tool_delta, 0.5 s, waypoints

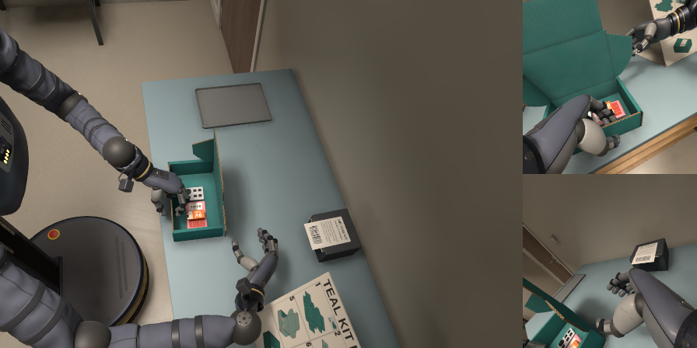R 92 893 319, -41 37 83, 90 0 44, 56, tips 15 12 124, 21 82 126, 4 82 126, -12 83 122, -28 85 110. L -117 956 411, 7 92 -39, -98 0 -18, 22, tips 15 -28 125, 24 -65 126, 6 -65 126, -10 -40 66, -21 -39 59. Camera 1873, 12 86 49, 99 -14 0

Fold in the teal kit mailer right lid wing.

R501501503t500500500i499500500m500500500r500500500l499500500 L501501499500500500489t500494500i500507500m500506500r500500500l500500500
